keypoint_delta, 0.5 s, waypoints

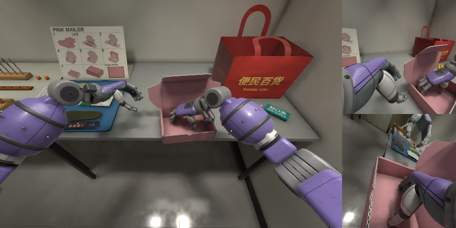R 53 490 367, -1 100 1, -92 -1 39, 85, tips 15 -5 124, 21 97 125, 4 92 124, -12 97 121. L -134 361 380, 65 76 -3, -17 11 -98, 45, tips 15 -17 124, 21 -77 125, 4 -76 125, -13 -77 122. Base. Head 0 49. Camera 1266, 0 75 66, 100 0 0

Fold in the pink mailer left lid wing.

R501515500506499496497502498t501506501i500500500m499516501r500500500 L486517556544466522508479532t500501500i500500500m500500500r500500500 B500500500
